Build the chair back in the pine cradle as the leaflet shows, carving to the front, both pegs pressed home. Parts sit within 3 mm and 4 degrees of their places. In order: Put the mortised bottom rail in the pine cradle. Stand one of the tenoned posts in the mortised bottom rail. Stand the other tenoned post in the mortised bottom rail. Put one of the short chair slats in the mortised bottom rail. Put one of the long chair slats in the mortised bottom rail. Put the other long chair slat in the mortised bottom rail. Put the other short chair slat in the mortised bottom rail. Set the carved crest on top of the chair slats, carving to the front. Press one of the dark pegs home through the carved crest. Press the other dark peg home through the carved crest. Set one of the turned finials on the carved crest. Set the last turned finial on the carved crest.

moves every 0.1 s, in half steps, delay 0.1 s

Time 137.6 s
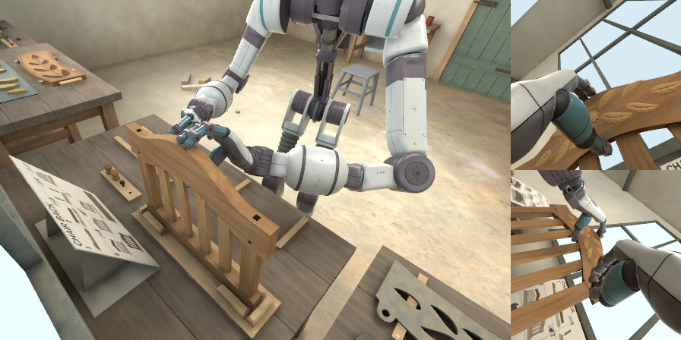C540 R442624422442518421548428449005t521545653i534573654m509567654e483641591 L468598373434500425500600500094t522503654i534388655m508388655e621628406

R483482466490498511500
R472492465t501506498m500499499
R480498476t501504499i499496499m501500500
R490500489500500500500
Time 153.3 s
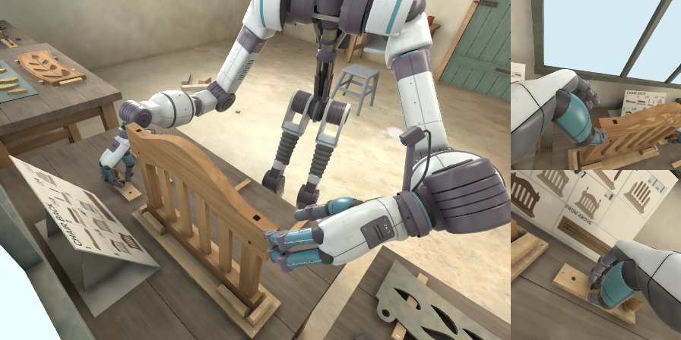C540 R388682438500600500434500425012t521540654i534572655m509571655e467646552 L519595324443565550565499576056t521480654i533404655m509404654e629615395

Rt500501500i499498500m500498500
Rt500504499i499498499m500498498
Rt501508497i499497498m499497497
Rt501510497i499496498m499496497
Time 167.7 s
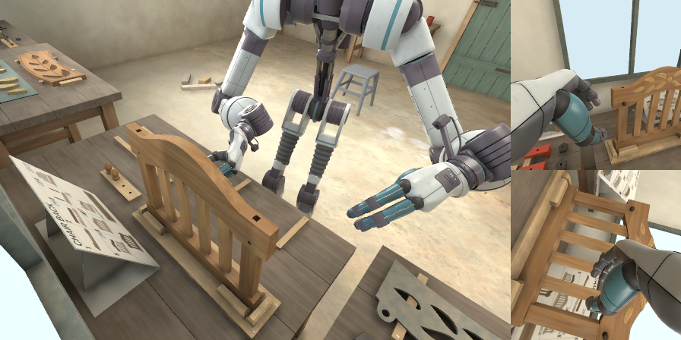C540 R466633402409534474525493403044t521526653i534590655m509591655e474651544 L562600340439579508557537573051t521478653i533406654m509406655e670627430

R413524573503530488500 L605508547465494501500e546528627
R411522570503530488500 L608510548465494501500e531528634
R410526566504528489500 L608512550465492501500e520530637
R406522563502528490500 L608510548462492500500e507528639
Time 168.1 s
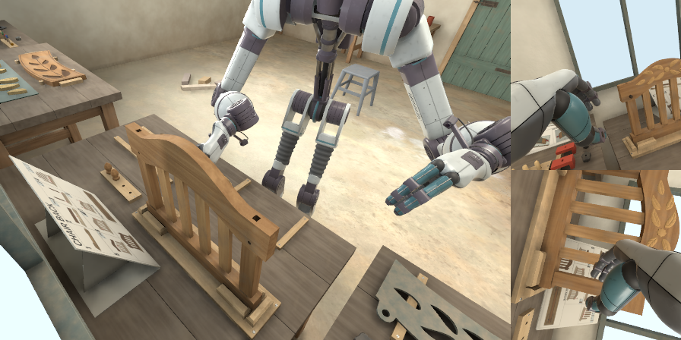C540 R449639418410542492505494400044t521526653i534590655m509591655e473649554 L583601349439578485554555564051t521478653i533406654m509406655e679633455

R403528562501530488500 L603514548465492501500e494526634
R401526557499530489500 L600510545467492500500e481524622
R399528553500530491500 L591512541470494501500
R397528550500528491500 L576512532474494501500
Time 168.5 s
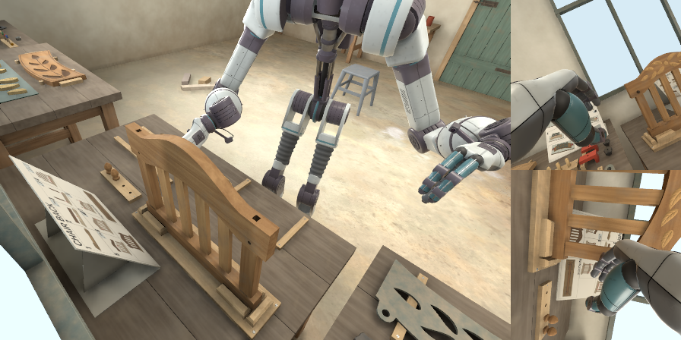C540 R430644430413549510486494401044t521526653i534590655m509591655e471647561 L605602358440571463550569552051t521478653i533406654m509406655e678638482

R395526544499530489500 L558510523480496501500
R391526542499530489500 L539508517488498499500
R389526538500530491500e483494484 L522506509493498499500
R388522534500530491500e478494477 L510504502
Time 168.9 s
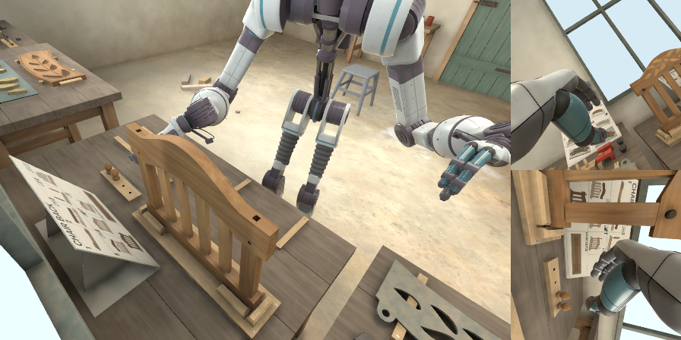C540 R410650441421555526466496406044t521526653i534590655m509591655e470646562 L617604363442565451549576542051t521478653i533406654m509406655e673642495

R387518533497530490500e476494469
R386514531497532490500e475496461
R388516530498530492500
R395526526498528492500
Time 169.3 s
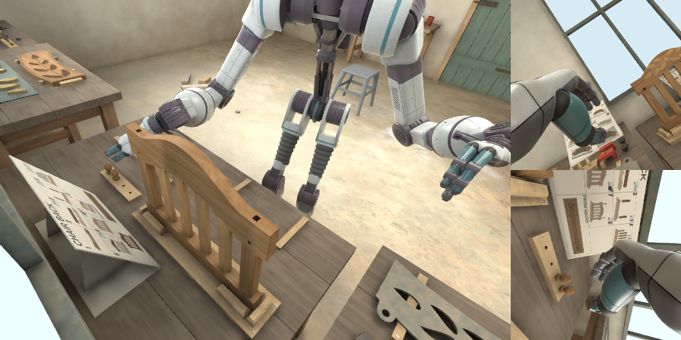C540 R388654448432561541447498415044t521526653i534590655m509591655e465645556 L618604363442564450549577541051t521478653i533406654m509406655e672642496

R419540521497522495500
R449550514498514496500
R477550507499506498500
R491540504
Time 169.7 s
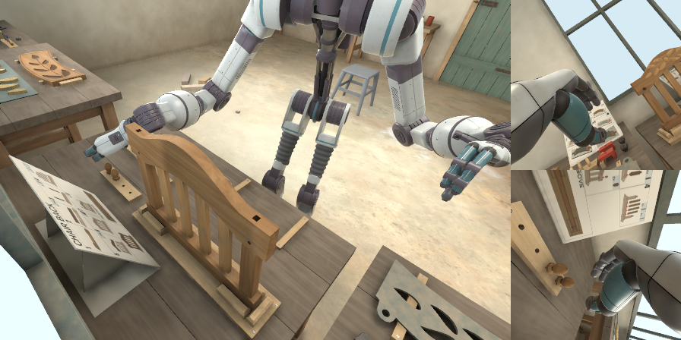C540 R371661453442564551434501425044t521526653i534590655m509591655e462645550 L618604363442564450549577542051t521478653i533406654m509406655e672642496

R498524501498500501500
hold
R502502499
hold
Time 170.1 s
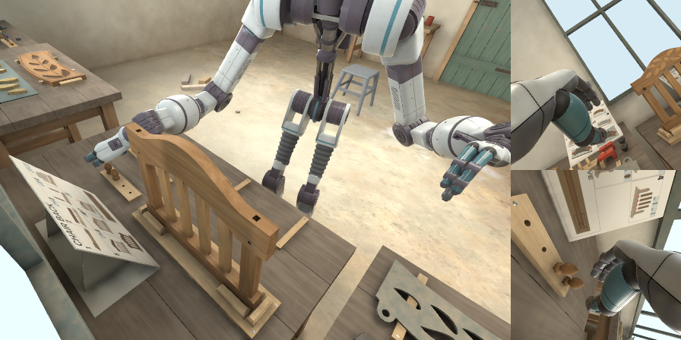C540 R370667453443564551433500426044t521526653i534590655m509591655e463645549 L618604364442564450549577542051t521478653i533406654m509406655e672642496

hold
R499514498
R499530498
R499540498
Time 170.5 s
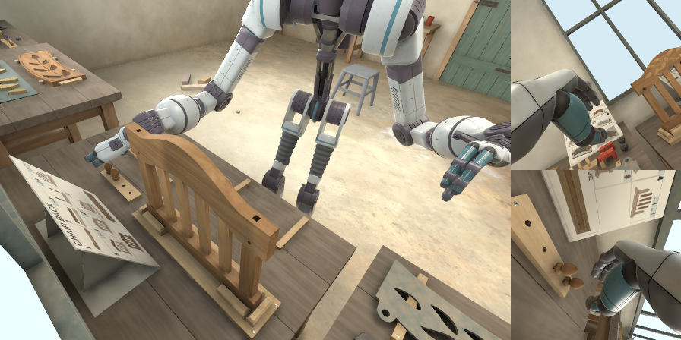C540 R370668453443565551433500425044t521526653i534590655m509591655e464645550 L618604363442564450549577541051t521478653i533406654m509406655e672642496

R500538500
R500536500
R501536502500500500500
R501532502
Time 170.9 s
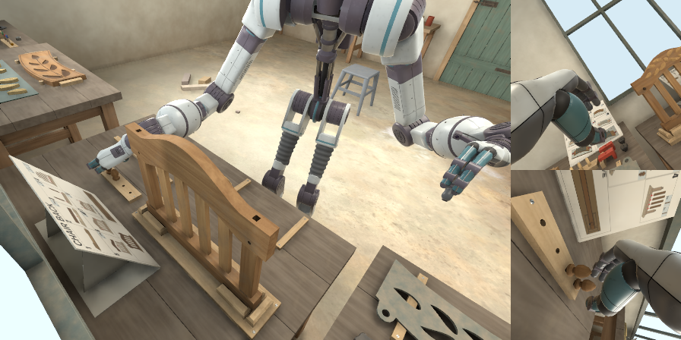C540 R370675453443564551433500425044t521526653i534590655m509591655e466646549 L618604363442564450549577542051t521478653i533406654m509406655e672642496

R500524500
hold
hold
hold
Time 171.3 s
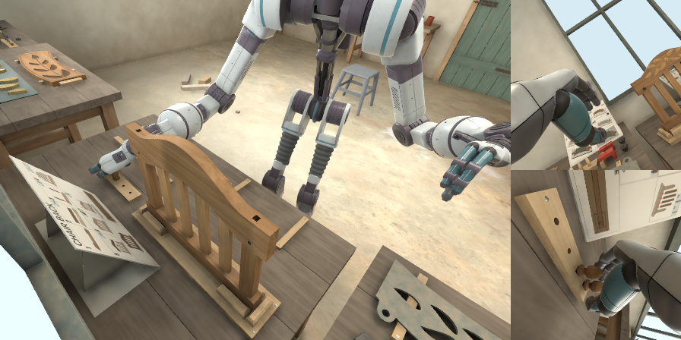C540 R370680453443564551433500426044t521526653i534590655m509591655e467647549 L618604363442564450549577542051t521478653i533406654m509406655e672642496

Rt500504500i500495499m500496499
Rt500506500i500494499m500494499
Ri500494500m500495500
Rt500504500i500496500m500496500
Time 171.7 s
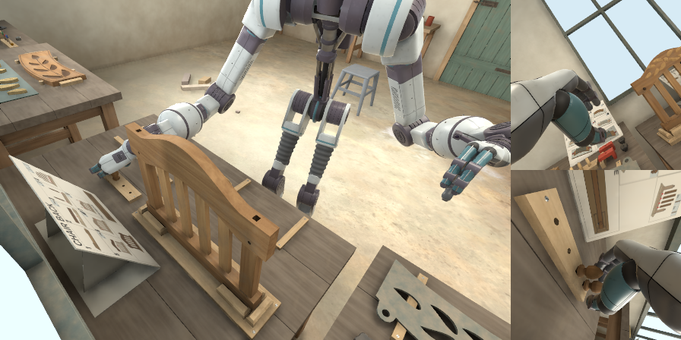C540 R370680453443565551433500425036t521530653i534585654m509586654e467647549 L618604363442564450549577542051t521478653i533406654m509406655e672642496

Rt500504500i500496500m500496500
Ri500495500m500495500
Rt500504500m500495500
Rt500504500i500496500m500495500
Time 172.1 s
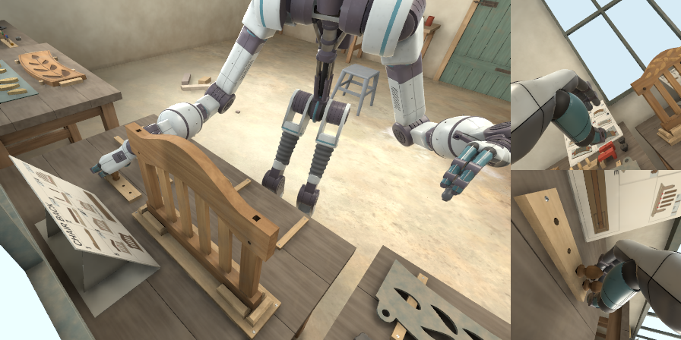C540 R370680453443565551433500425026t521534653i534580655m509581654e467647549 L618604363442564450549577542051t521478653i533406654m509406655e672642496

Rt500504500i500495500m500495500
Rt500504500i500495500m500495500
Rt500499500i500495500m500501500
Rt500504499i500499499m500498499
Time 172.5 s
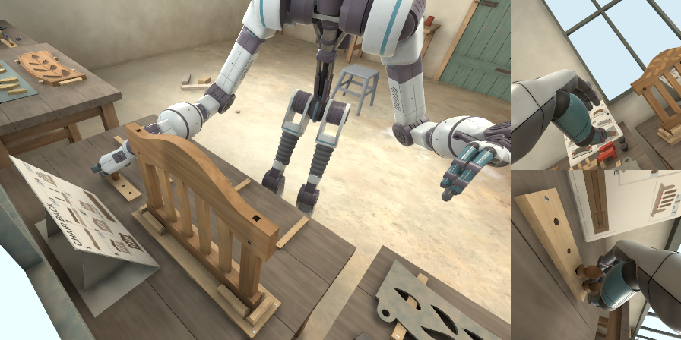C540 R370680453443564551433500425020t521536654i534575655m509577655e467647549 L618604363442564450549577542051t521478653i533406654m509406655e672642496

Rt501510497i499497498m499496498
Rt501516496i499495498m499492497
R500496500t501512497i499495499m499494498
R500488500m500494498
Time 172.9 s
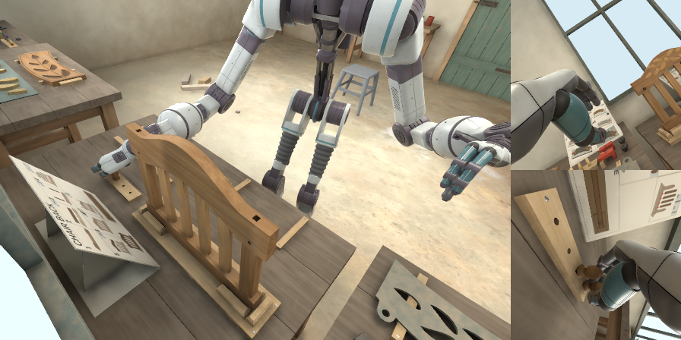C540 R370680453443565551433500425018t522538653i534575654m509577654e467647549 L618604363442564450549577542051t521478653i533406654m509406655e672642496

R500478500e490494503
R500472500
R500464500
R500460500
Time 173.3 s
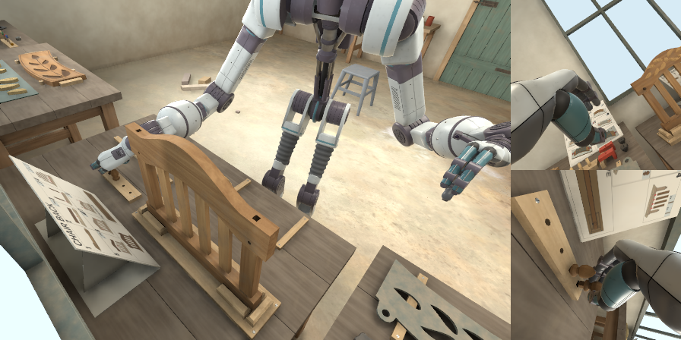C540 R370676453443564551433500425018t522538653i534575655m509577654e465646550 L618604363442564450549577541051t521478653i533406654m509406655e672642496

R499458498
R499468498
R500478500
hold
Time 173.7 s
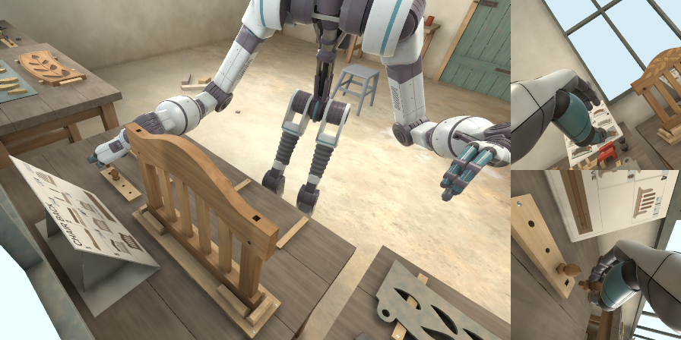C540 R370668453443565551433500425018t522538653i534575655m509577654e464645549 L618604363442564450549577542051t521478653i533406654m509406655e672642496

hold
hold
R503482496
R506460495500496500500
R518432487498486496500t500511497i499495498
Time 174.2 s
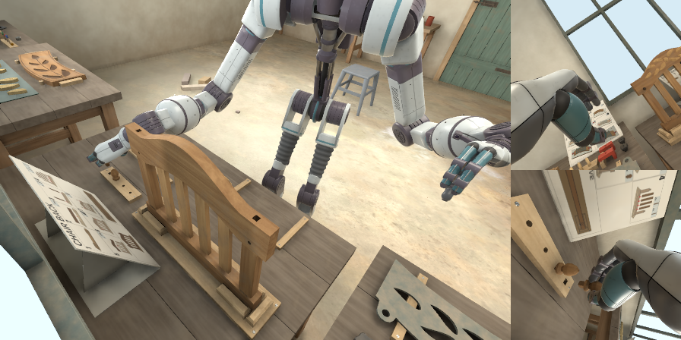C540 R370667453443565551433500425018t522538653i534575655m509577654e464645549 L618604363442564450549577542051t521478653i533406654m509406655e672642496

R532420480497476493500
R542412473496466491500t501512497i499494498
R545414474496462491500t501514496m500493497e463474538
R545416474497460493500t501515496i499493498m500492497
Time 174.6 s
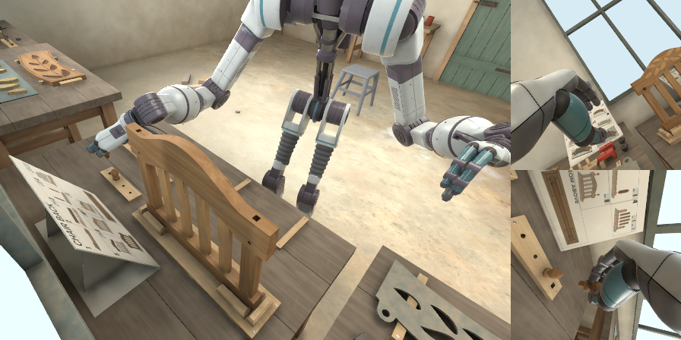C540 R376652449438567541445501416018t521538653i534574654m509577654e460643553 L618604363442564450549577541051t521478653i533406654m509406655e672642496

R543414475497460493500
R543410475497458493500
R543406475497458493500
R542406473496458495500
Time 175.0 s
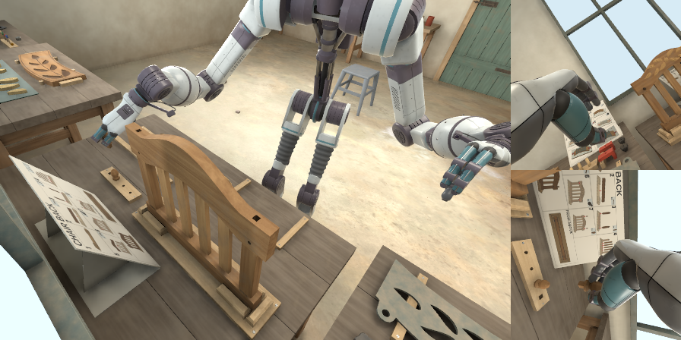C540 R385635443432571521471501404017t521538653i534574654m509577654e451636560 L618604363442564450549577541051t521478653i533406654m509406655e672642496

R542408473496458497500
R543410470497458499500
R544412467497458499500
R547416464498458501500
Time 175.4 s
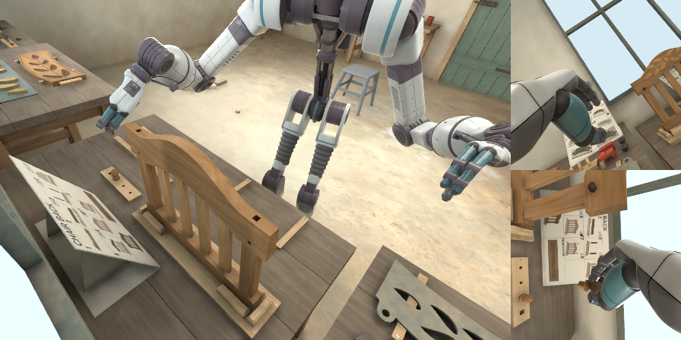C540 R393617437430571500500499400017t521538653i534574654m509577654e441627563 L618604363442564450549577541051t521478653i533406654m509406655e672642496

R550422460498458501500
R554430456499458503500e456460479
R558436450499458503500e463466469
R564440444500458504500e465468459
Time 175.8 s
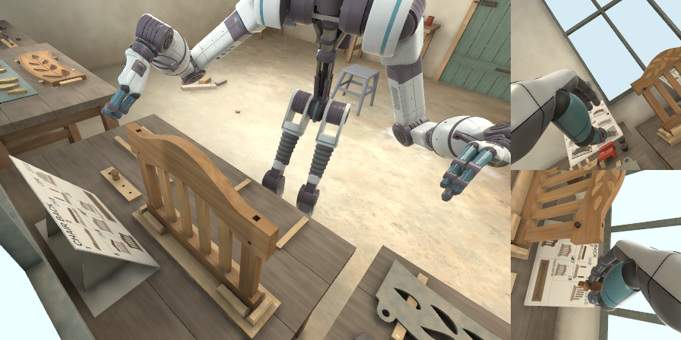C540 R403601428432570479528499404017t521538653i534574654m509577654e431618561 L618604363442564450549577542051t521478653i533406654m509406655e672642496

R566440439498458505500e465470450
R569442436498458505500e467472441
R569442436500458504500t502515496e469474431
R564442440500460504500e474474428
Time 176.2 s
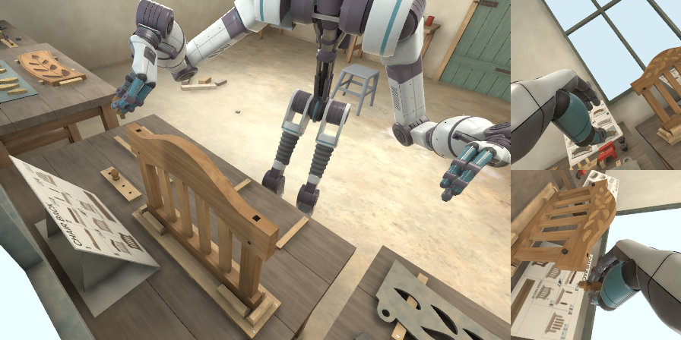C540 R417589416437567460554501416017t521538653i534574654m509577654e424612551 L618604363442564450549577542051t521478653i533406654m509406655e672642496

R556456446500464504500
R542490462499472503500
R526526476498482501500
R513540489498490501500
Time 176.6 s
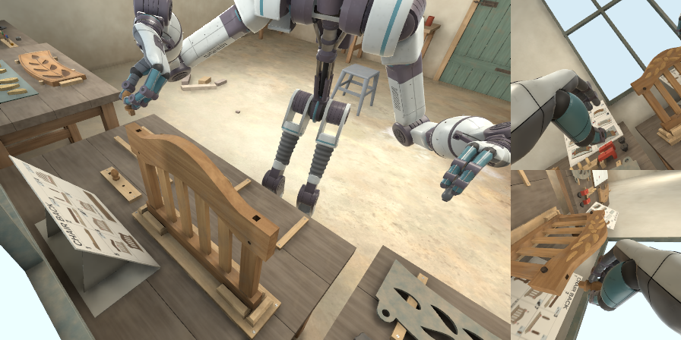C540 R429581405446565446572504431017t521538653i534574654m509577654e420608539 L618604363442564450549577542051t521478653i533406654m509406655e672642496

R505530496
R500516500
hold
hold
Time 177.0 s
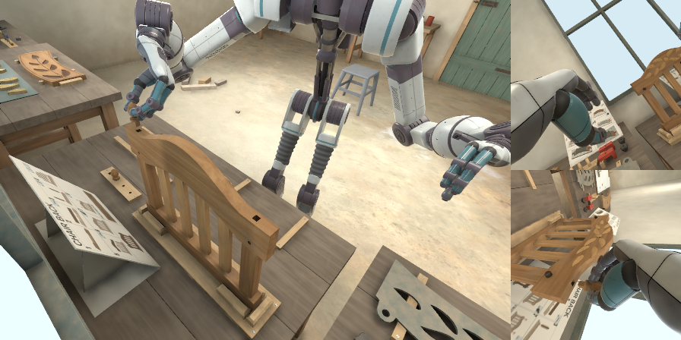C540 R431587404448564444575504434017t521538653i534574654m509577654e422611541 L618604364442564450549577541051t521478653i533406654m509406655e672642496

hold
R501506502502502499500
R501510502502506499500
R503514501502506499500
